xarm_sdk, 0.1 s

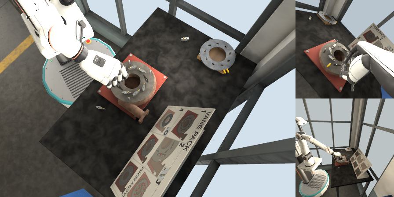R 560 134 84, 7 3 -100, 77 63 8, 0, tips 25 51 154, 26 79 157, 9 64 89, -15 61 79, -31 59 72. Base. Camera 940 62 881, -27 17 -95, 54 84 0
arm.set_servo_cartesian([560.0, 133.7, 84.3, 175.5, 1.2, 129.4])
arm.set_gripper_position(0)
arm.move_thumb(24.5, 51.0, 153.7)
arm.move_index(25.9, 79.1, 156.7)
arm.move_middle(9.0, 63.9, 89.1)
arm.move_ring(-14.7, 61.2, 79.4)
arm.move_little(-31.1, 59.2, 71.9)
base.move(0.0, 0.0, 0.0)

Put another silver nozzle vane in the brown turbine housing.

arm.set_servo_cartesian([551.6, 147.8, 81.6, 175.4, 0.6, 133.9])
arm.move_thumb(25.4, 55.3, 152.2)
arm.move_index(26.4, 73.4, 154.0)
arm.move_middle(9.0, 63.2, 88.8)
arm.move_ring(-15.1, 61.7, 79.0)
arm.move_little(-30.1, 58.5, 72.6)
